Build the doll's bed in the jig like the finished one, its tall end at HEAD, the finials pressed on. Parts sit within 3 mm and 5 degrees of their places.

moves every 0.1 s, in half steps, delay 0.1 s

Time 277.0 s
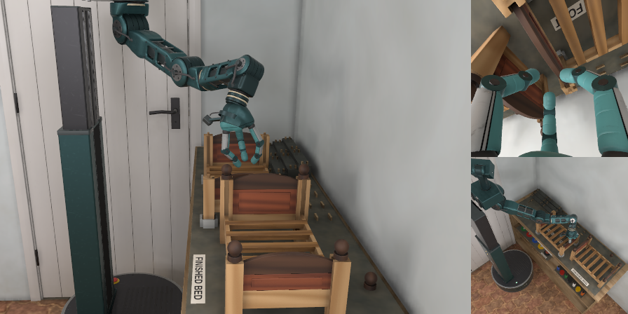C517 R509588537523597501580480556033t500475653i522513652m478513652e464536593

R500466500e500466500
R500468502e500468502
R500466502e500466502
R500474500e498466502
R500486500e498476500
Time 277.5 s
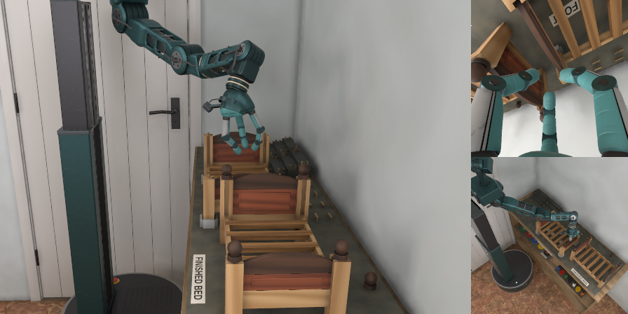C517 R509578537523597501580480556033t500475653i522513652m478513652e464527593

Re498490500
hold
R500500500
hold
R500498500498500498500t500497500i502501500m498501500
R502498498490500490500t500496500m497502500
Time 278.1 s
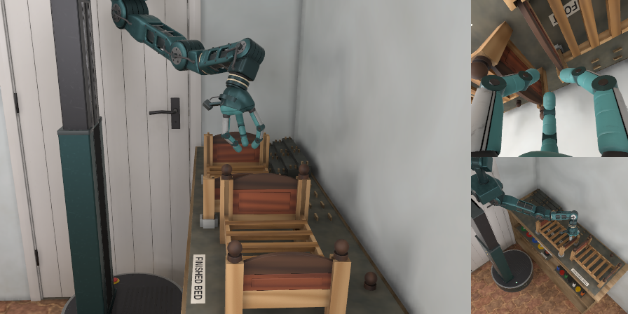C517 R509578537523597501580480556033t500475653i522513652m478513652e464523593

R502500498482500482500i502501500
R500500500478500478500
R500498504478500478500
R496500518480498480500
R493504538480496480500
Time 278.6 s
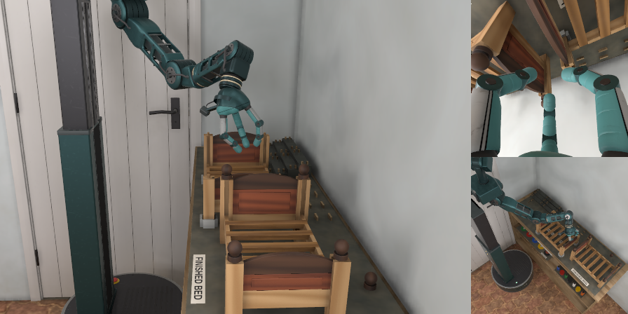C517 R510577537537592486577478559040t500472653i524514652m475514652e458541599

R493504564480490482500
R495500586482486486500
R496498604482482488500
R496500616484478490500
R496500620486476492500
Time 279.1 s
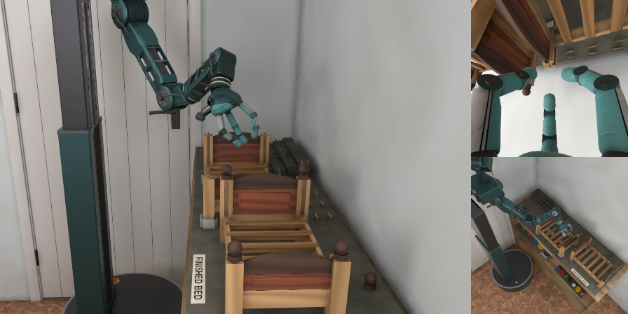C517 R509578555552582475567479571040t500471653i524514652m475514652e447562617

R498500620490476494500
R498500618492474496500
R498500618492472498500
R498500620492470500500
R498500620494468502500
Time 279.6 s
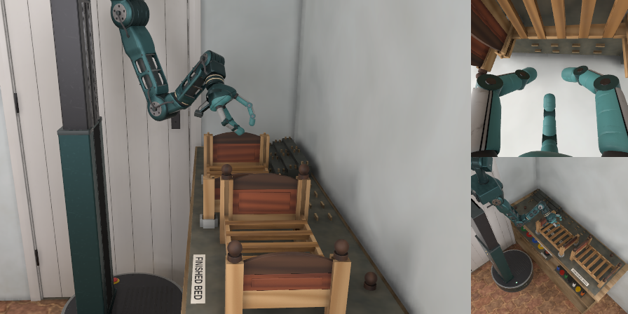C517 R508578585561577479550484585040t500471653i524514652m475514652e435573637

R496500618496466502500
R496500618496466502500
R498500618496466502500
R498504618494464504500
R500522614496464510500
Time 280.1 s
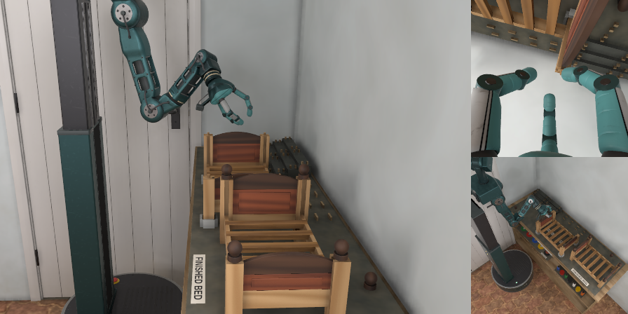C517 R507577621564577495520491598040t500471653i524514652m475514652e426577648

R502542604496466518500
R501572582494472528500
R503596556495480536500
R504610530495490542500
R506612512495496546500
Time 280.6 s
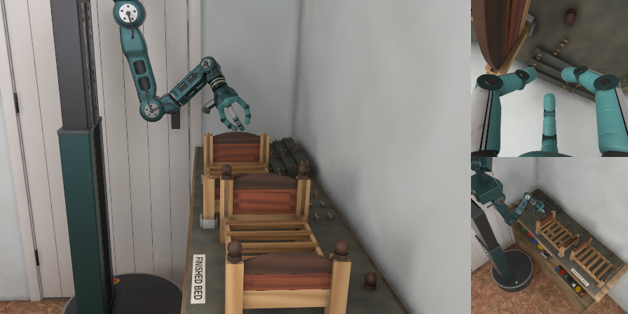C517 R506593646546588506494497600040t500471653i524514652m475514652e424577652

R506606502495500546500
R504594500495500544500
R502572500495500536500
R502552500494500528500
R500528500496500516500
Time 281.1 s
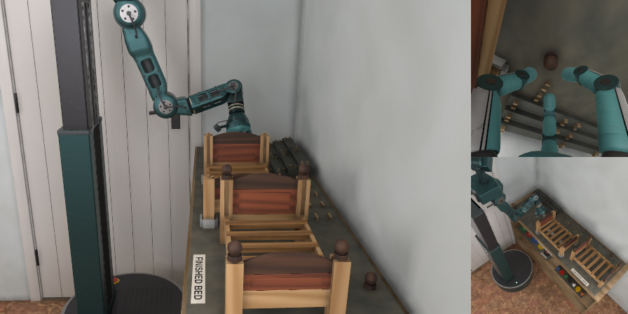C517 R506620648507600501493499600040t500471653i524514652m475514652e436574655

hold
hold
hold
hold
R500518500
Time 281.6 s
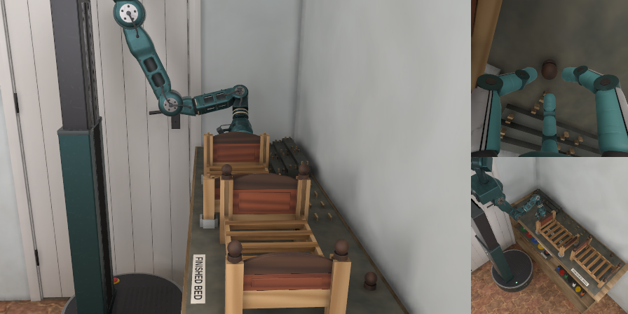C517 R506623648500600500493500600040t500471653i524514652m475514652e440572655

R500536500t500504500i498499500m502499500
R500540498t500506500i496498500m504498500
R500536498t500506500
R498530500502500500500t500506500i496498500m504498500
R498520500t500506500i496498500m504498500
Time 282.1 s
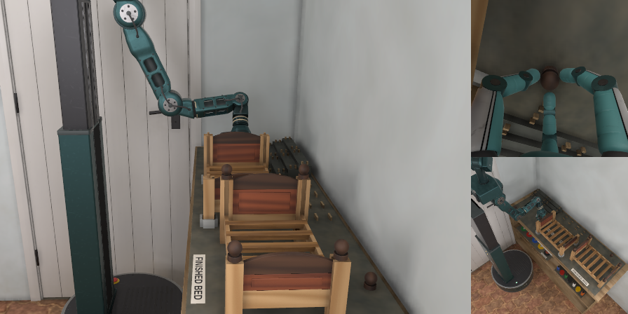C517 R506631648500600500493500600032t500477653i521512652m478513652e439572655

R500510500t500506500i496498500m504498500
Rt500506500i496498500m504498500
R500500500t500506500i496497500m504498500
Rt500500499i500500499m501499500
Rt500509495i489494494m509495495
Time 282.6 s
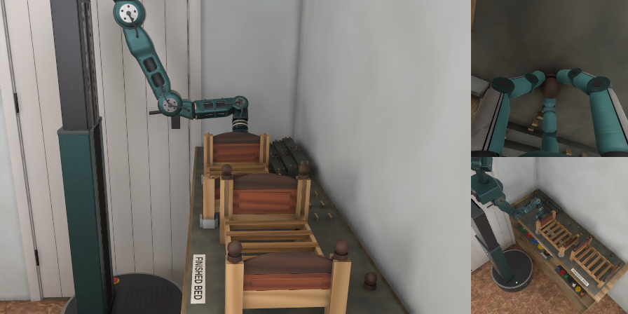C517 R506634648500600501493499600021t500484654i518510653m482510653e439572655

Rt500517491i480488488m519489489
Rt500522488i473484483m526485483
Rt500516492i480489489m518490490
R500496500t500514493i481489490
R500480500500500496500
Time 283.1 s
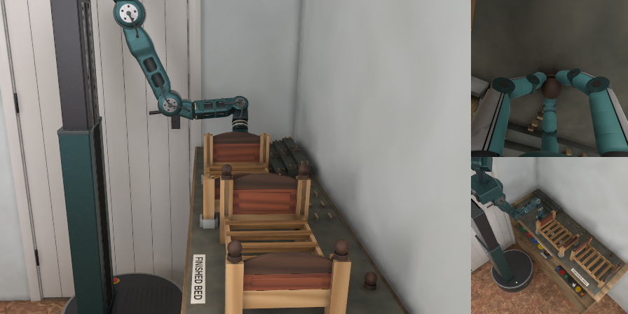C517 R506634648500600501493499600017t500486652i516509652m484509651e439573655

R498460500502500488500i481489489
R496440500504500476500
R496424500505500464500t500515492i480488488
R496408500505500458500m518490490
R496394498507500456500t500517491i477487486m521489488
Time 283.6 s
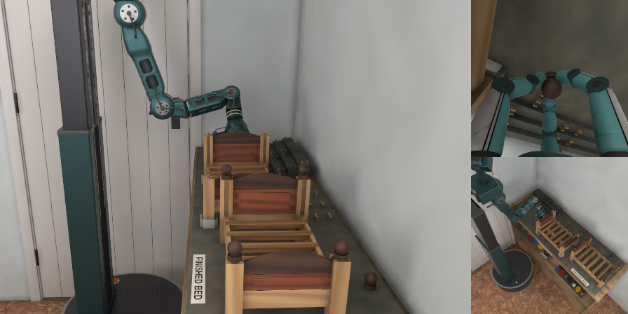C517 R506622648517598503493498600017t500486652i516509652m484509651e430576654

R496384498507500456500t500519489i475486483m523487485
R496380492505500456500t500520488i474485482m524487484
R494386476503500462500
R489400454500500470500t500520489
R485436430494502484500
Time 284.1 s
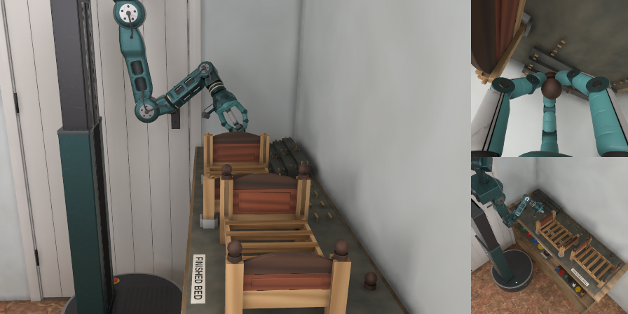C517 R505591646554584508491496600017t500486652i516509652m484509651e418578651

R483470408490504496500
R482490390488506506500
R480496382486506512500t500518490i477486485m522488487
R478500380484506514500t500520489i474485483m524487485
R476500378484506514500
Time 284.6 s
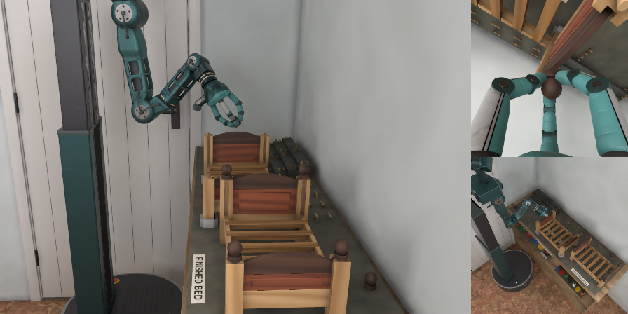C517 R501581620556583499494505600017t500486652i516509652m484509651e419578648

R476498378484504516500
R478498378484502518500
R480500378486500520500
R478500380488500520500
R478498378488498522500
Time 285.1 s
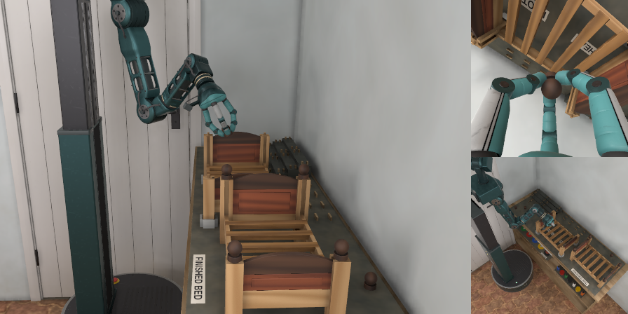C517 R494581586542590487494517598017t500486652i516509652m484509651e426576638

R478500378490494524500
R478506378494492526500
R480514382500490528500
R482524392508490530500m524487484
R486534404514490530500
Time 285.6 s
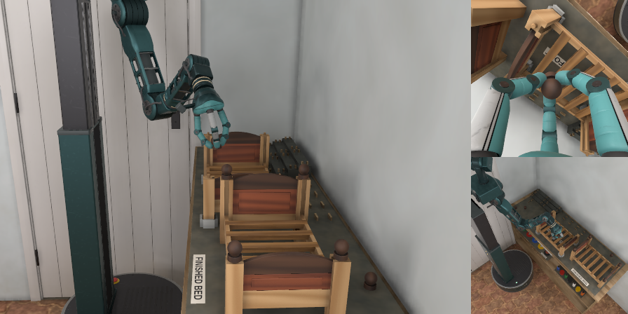C517 R488583556524596483485521597017t500486652i516509652m484509651e435568619

R491540432518492528500m524487484
R495540460518496524500m524487484
R500526486512498514500m524488484
R502508498m524488484
Rt500517491i477487485m522489487
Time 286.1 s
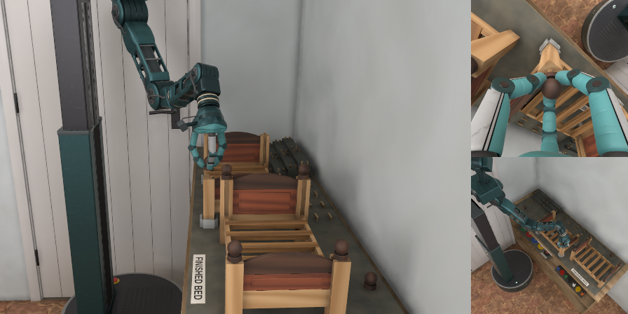C517 R484592537499600500475500597017t500486652i516509652m485509651e442556604

Rt500513493i481489489m517492491
R500500502m517492491
Rm517492491
R500506498m517492491
R500514496m518492490
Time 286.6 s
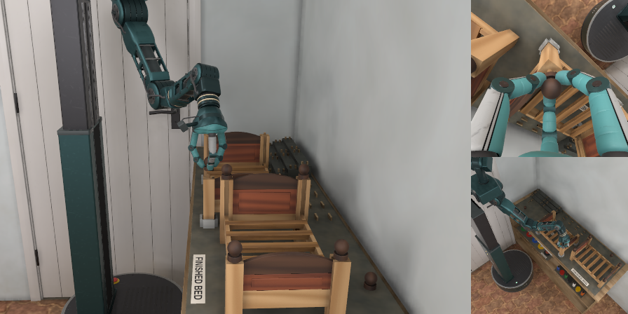C517 R484592537499600500475500597017t500486652i516509652m484509651e442556604

R500516498498500498500m518492490
R500514500m518492490
R500514500500500500500m518492490
R500514500m518492490
R500512500m518492490
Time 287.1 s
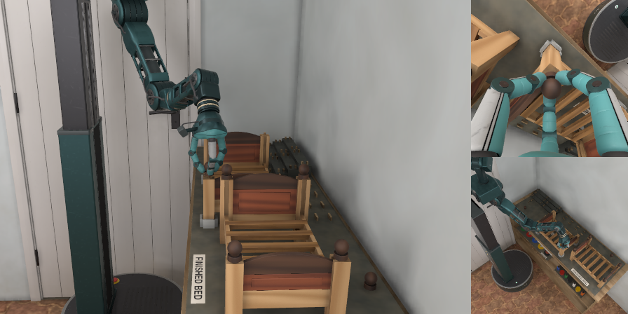C517 R484596537500600499475501597017t500486652i516509652m484509651e442557605

Rm518492490
Rm518492490
Rt500516492i479487487m520491489
Rt500514493i481489488m518492490
R500506500m518492490
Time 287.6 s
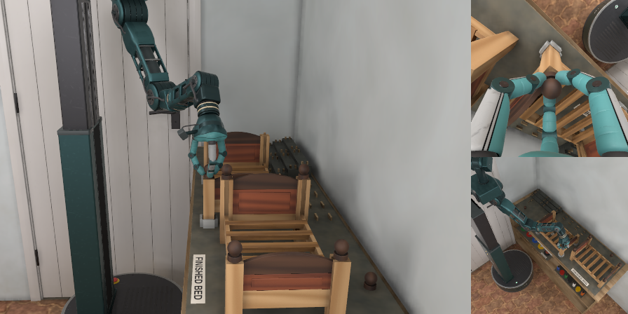C517 R484598537500600499475501597017t500486652i516509652m484509651e441557605

R500512500t500515493i480488488m519491490
R500518500t501517491i477487486m521490488
R500524502t501519490i475485484m524489486
R500528502t501520489i474485483m525488485
R500530500m524488485
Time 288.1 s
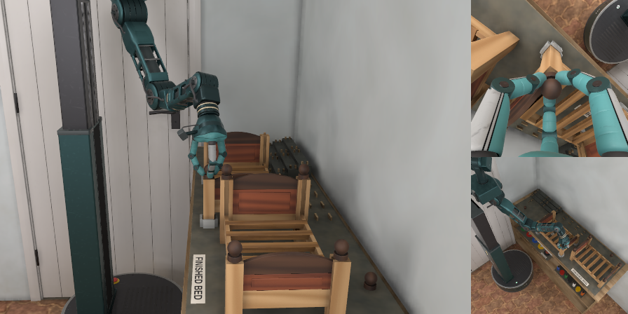C517 R484598537501600498475502597017t500486652i516509651m485509651e441557605

Rt500520488i475486484
hold
R500524502
R500516502
R500508502
R500500500
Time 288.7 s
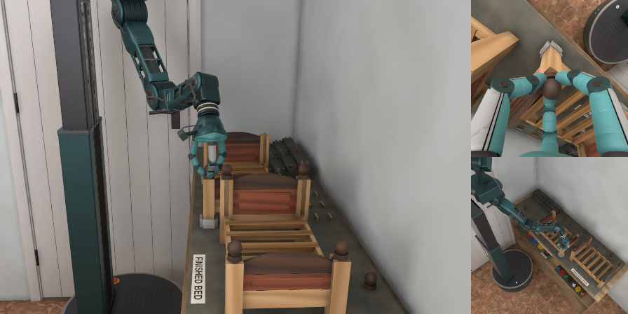C517 R484598536500600499475501597016t500486651i516509651m485509651e441557605

R500494500
R500492502
Rt500515492i481489489m517490490
R500494500t500516492i479488488m519489489
Rt500518490i477487486m522488486
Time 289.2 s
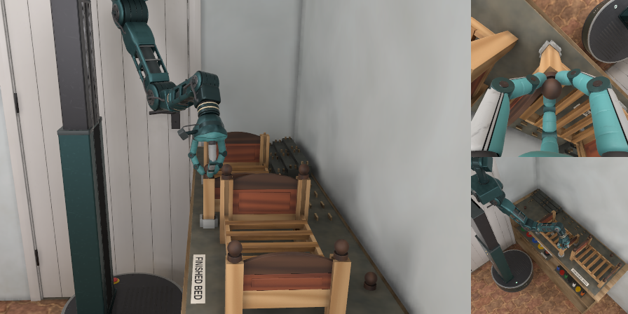C517 R484598537500600500475500597017t500486652i516509651m485509651e441558605

Rt500520488i474485483m524486484
hold
R500500500
R500504500
R500506500
hold
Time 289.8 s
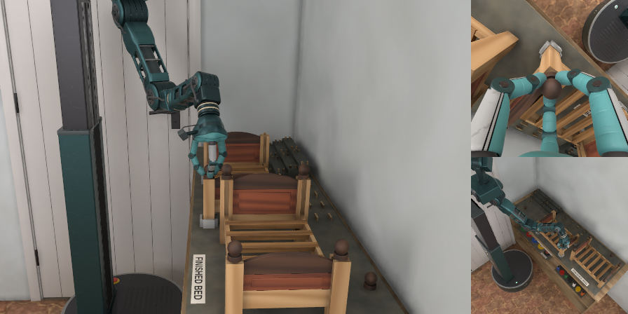C517 R484598536500600499475501597016t500486652i516509651m485509651e441557605

R500502502t500510495i486492493m513493493
Rt500500501i499500500m501500500
Rt500499500i501500500m499500500
Rt500499500i501501500m499501500
Rt500498499i501501500m499501500
Rt500498499i502501499m498501499
Rt500488500i508504500m492505500
Rt500488500i509505500m490506500
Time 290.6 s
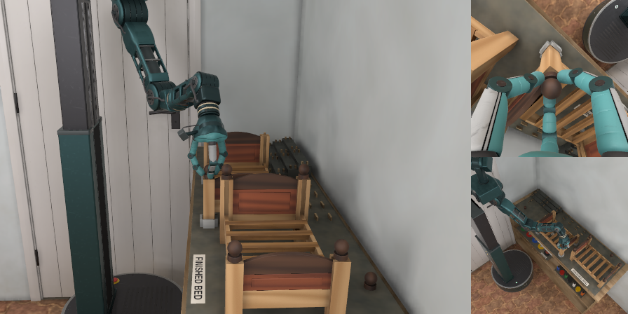C517 R484598537500600499475501597023t500483652i519511652m482510651e441558605

Rt500492500i506503501m494504501
Rt500498500i501500501m499501501
R500490500
R500472500
R500454500
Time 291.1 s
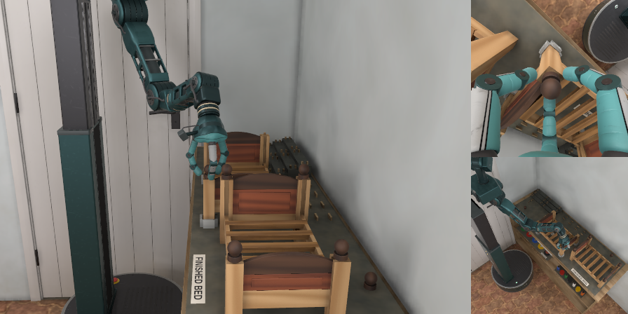C517 R484598537500600499475501597041t500472652i525515653m475515652e441558605

R500440500
R500438500
R500446500
R500464500
R500482500
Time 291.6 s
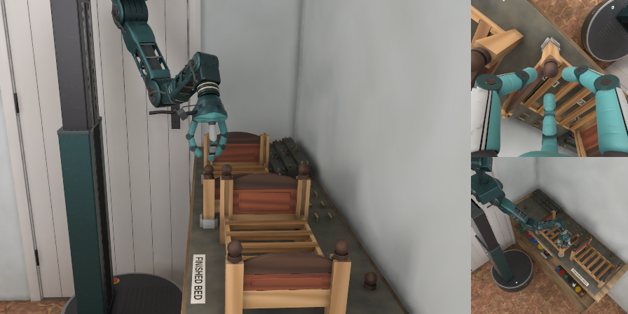C517 R484585537500600499475501597040t500472652i525514653m475514652e444554602

hold
hold
hold
B500500505
B500500513
B500500523
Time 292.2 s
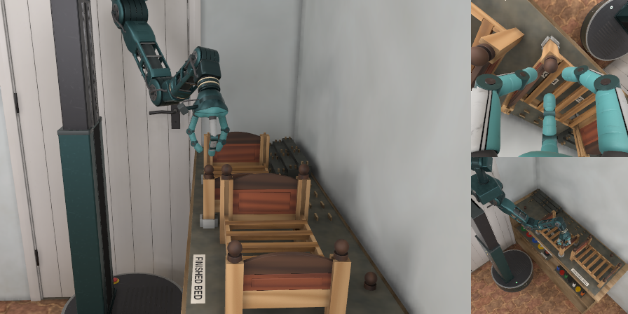C517 R485581537500600499475501597040t500472652i525514653m475514652e444553601

R502500502 B500500532
B500500541
R502500502 B500500549
R502500502 B500500557
B500500563
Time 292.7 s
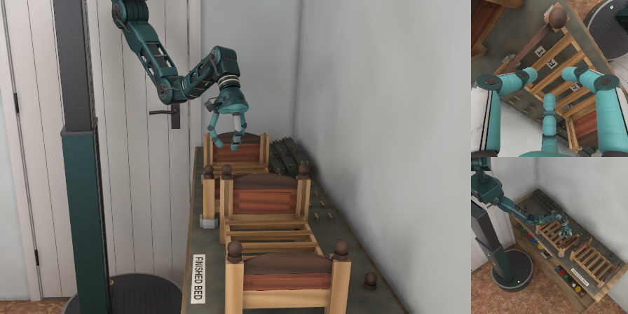C517 R498581551500600499462501593040t500472652i525514653m475514652e450553609

R500500502 B500500568
B500500573
B500500577
B500500579
B500500581
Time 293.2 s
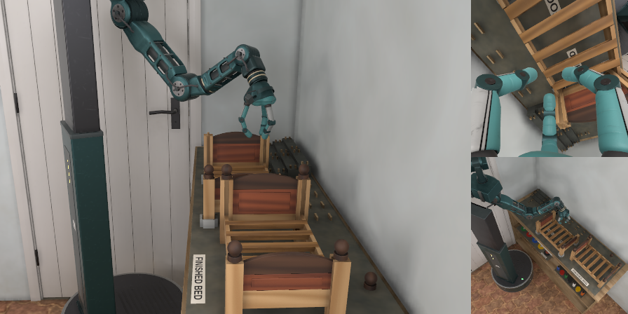C517 R522581587500600499437501578040t500472652i525514653m475514652e458553627

B500500581
B500500581
B500500579
B500500576
B500500572
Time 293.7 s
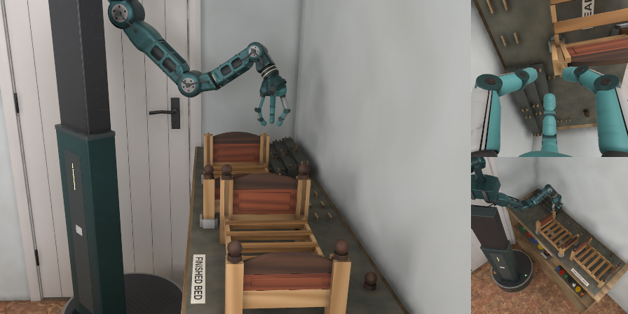C517 R534581631500600499417501555040t500472652i525514653m475514652e461553649

B500500567
B500500561
B500500554
B500500546
B500500539
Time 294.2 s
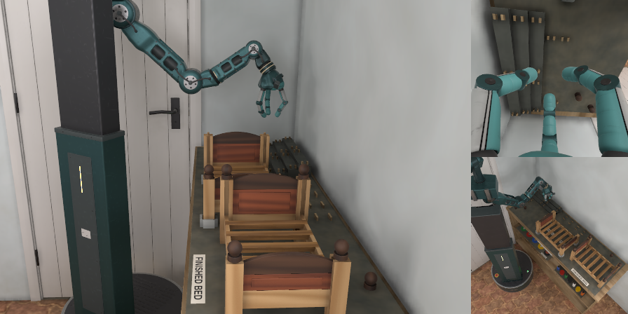C517 R534581665500600499406501534040t500472652i525514653m475514652e458553667

R500500498 B500500530
B500500521
B500500511
R500500496
hold
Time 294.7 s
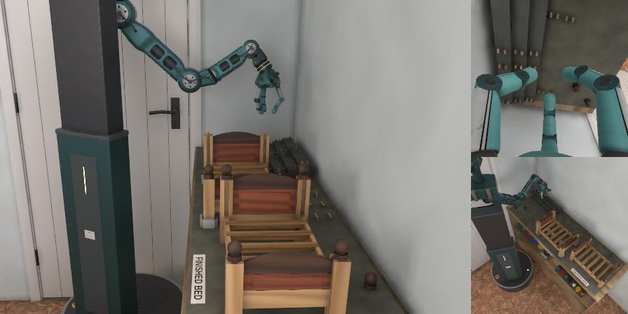C517 R532581678501600499404501526040t500472652i525514653m475514652e456553674

hold
hold
hold
R480510518500502500500
R461524537500506500500
